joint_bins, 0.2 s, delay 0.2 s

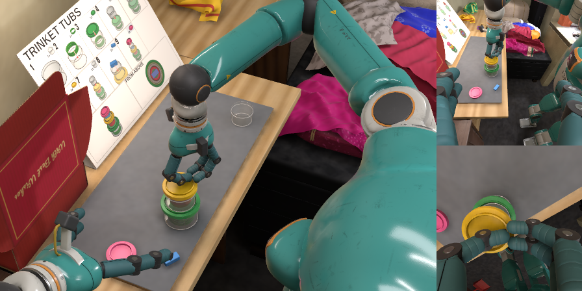R joints 83 77 -68 122 -89 83 10, 403 -239 105, 1 1 -100, -60 -80 -1, 0, tips 0 -8 129, 12 5 131, -12 5 131. L joints 56 45 -5 111 -64 87 -120, 394 78 305, -18 -89 -43, -98 16 7, 126, tips 0 75 145, 12 -74 147, -12 -74 147. Torso joints 462. Base. Camera 80 581 1048, 22 -68 -70, -95 -32 1

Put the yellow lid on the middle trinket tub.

128 128 128 128 128 128 128 3 128 125 128 128 130 128 128 130 128 128 128 128 128 128 128 128 255 128 128 128 128 128 128 128 128 128 128 128 128 128
